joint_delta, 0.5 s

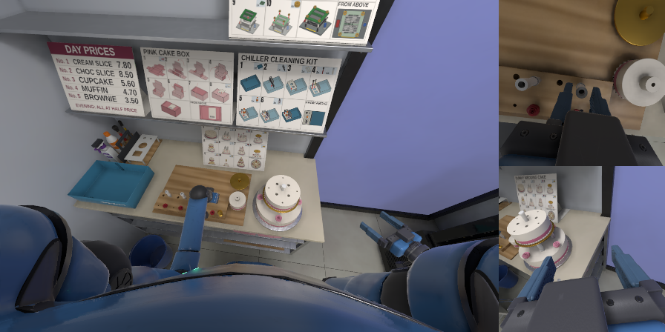R joints 78 -1 107 70 -111 -80, 331 -464 292, 81 42 -41, 46 -89 0, 94. L joints 3 -7 100 3 -74 -10, 468 226 95, 34 -3 -94, -11 -99 0, 31. Torso joints 845. Base. Camera 102 5 940, 58 4 -82, 7 -100 0

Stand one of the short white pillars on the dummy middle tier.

L500500478500525499499 B500500500
